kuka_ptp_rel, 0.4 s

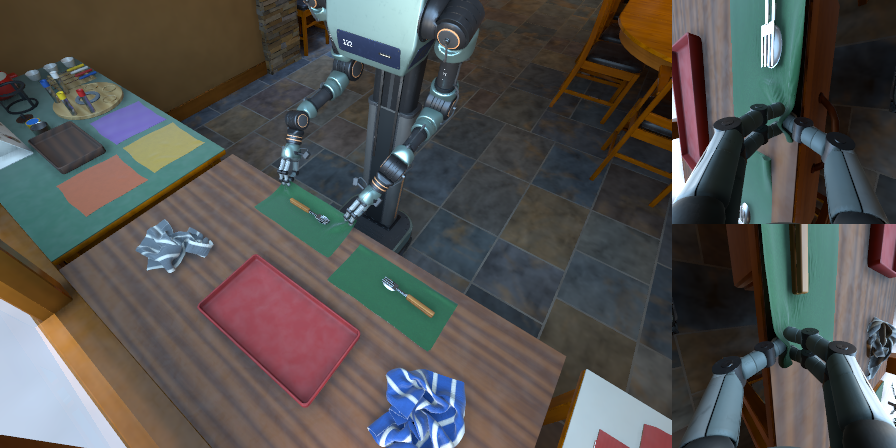R joints -29 -7 109 15 -44 -17, 390 -154 813, 60 23 -77, 79 -1 61, 0, tips 0 -5 143, 12 7 145, -12 7 145. L joints -28 -5 108 19 -46 -19, 393 150 813, 59 -27 -76, -79 1 -61, 0, tips 0 6 144, 12 -7 146, -12 -6 145. Torso joints 821. Base. Camera 1008 561 1724, -49 -38 -78, -61 79 0

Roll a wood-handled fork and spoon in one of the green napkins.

R: PTP_REL {A1 5.75, A2 0.06, A3 1.34, A4 -4.29, A5 -15.46, A6 6.49}
L: PTP_REL {A1 5.75, A2 -0.42, A3 1.27, A4 -5.41, A5 -15.17, A6 6.87}
